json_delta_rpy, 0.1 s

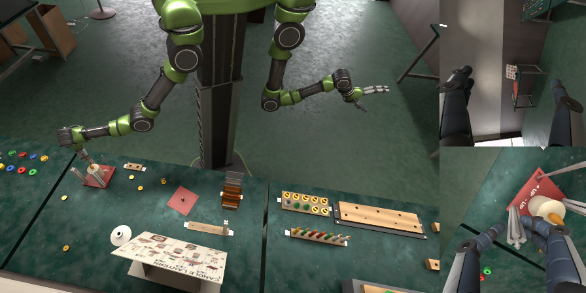R -73 -792 133, 2 0 -100, 98 20 2, 24, tips 0 -22 146, 12 20 146, -12 20 146. L 338 662 412, 49 86 -14, -7 -12 -99, 126, tips 0 75 145, 12 -74 147, -12 -74 147. Base. Camera 818 -401 1176, -53 24 -81, 38 92 3

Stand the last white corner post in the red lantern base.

{"right": {"position": {"x": -0.1, "y": -0.1, "z": 7.5}}}
